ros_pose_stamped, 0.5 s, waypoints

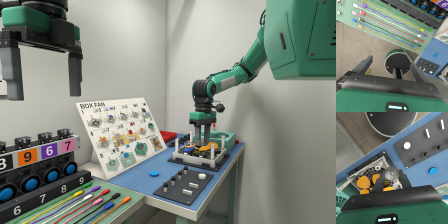R 331 -293 113, 0 0 -100, 53 85 0, 41. L 529 229 322, 0 0 -100, 0 -100 0, 110. Base. Camera 228 511 336, 29 -95 -13, -96 -30 1
right_pose: {position: {x: 0.3309, y: -0.2930, z: 0.1132}, orientation: {x: -0.278, y: -0.961, z: 0.000, w: 0.001}}
right_gripper: {position: 0.0409}
left_pose: {position: {x: 0.5292, y: 0.2285, z: 0.3220}, orientation: {x: -1.000, y: 0.000, z: 0.001, w: 0.000}}
left_gripper: {position: 0.1100}
base: {forward: 0.0000, left: 0.0000, turn_left: 0.000}

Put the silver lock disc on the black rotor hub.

right_pose: {position: {x: 0.3504, y: -0.3981, z: 0.1153}, orientation: {x: -0.278, y: -0.961, z: 0.000, w: 0.000}}
right_gripper: {position: 0.0309}
left_pose: {position: {x: 0.5295, y: 0.2287, z: 0.3216}, orientation: {x: -1.000, y: 0.000, z: 0.000, w: 0.000}}
base: {forward: -0.0002, left: -0.0002, turn_left: 0.000}
